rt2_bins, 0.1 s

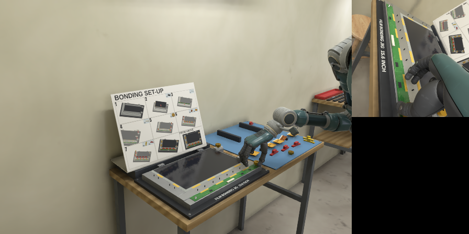R 337 -219 52, 13 3 -99, 98 16 13, 42, tips 18 16 125, 24 74 125, 6 74 125, -10 40 66, -21 39 60. Base. Camera 693 796 565, -5 -95 -30, -100 5 1

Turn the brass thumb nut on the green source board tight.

0 130 125 128 128 128 128 161 128 128 128 128 128 128 128 128 128 128 128 128 128 128 128 128 128 128
